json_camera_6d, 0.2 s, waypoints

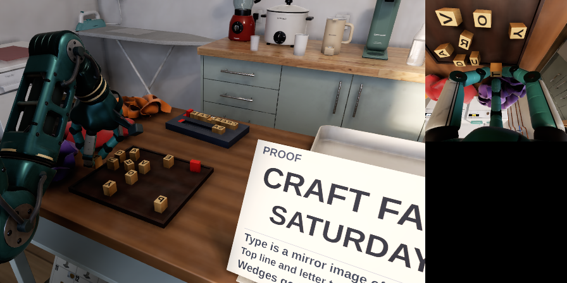R -259 29 658, -30 78 56, -78 14 -61, 18, tips 0 -20 152, 17 10 152, -11 6 150. Base. Camera 406, 2 -88 -47
{"arm": {"position": [-0.259, 0.029, 0.658], "rotation": [0.554, 0.616, -0.561, -0.777, 0.140, -0.614], "gripper": 0.018, "thumb": [0.000, -0.020, 0.152], "index": [0.017, 0.010, 0.152], "middle": [-0.011, 0.006, 0.150]}, "base": [0.000, 0.000, 0.000]}

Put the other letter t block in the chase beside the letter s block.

{"arm": {"position": [-0.235, 0.000, 0.666], "rotation": [0.541, 0.625, -0.563, -0.788, 0.143, -0.598], "gripper": 0.003, "thumb": [0.000, -0.014, 0.150], "index": [0.012, 0.006, 0.149], "middle": [-0.010, 0.006, 0.149]}, "base": [0.000, 0.000, 0.000]}
